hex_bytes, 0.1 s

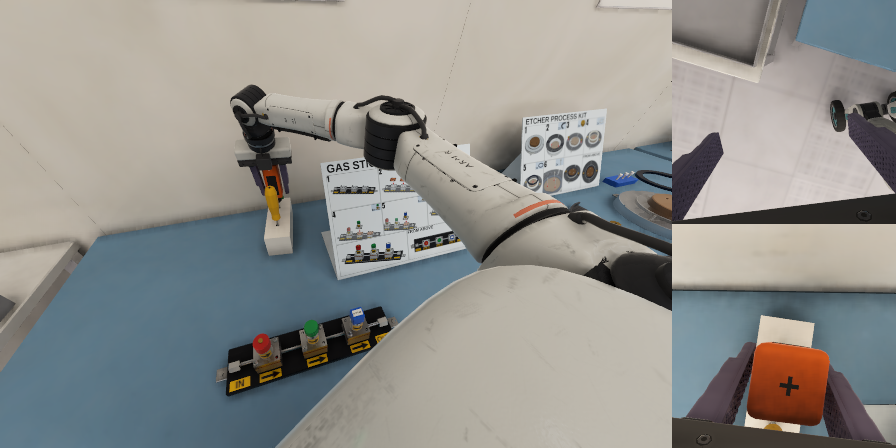R -184 368 576, -4 96 29, 99 0 15, 57. L -547 156 -220, 0 100 0, 75 0 66, 128. Base. Head -41 41. Camera 1365, 0 66 75, 100 0 0

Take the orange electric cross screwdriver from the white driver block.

800800800800800800DD6800800800800800800000800800800800800
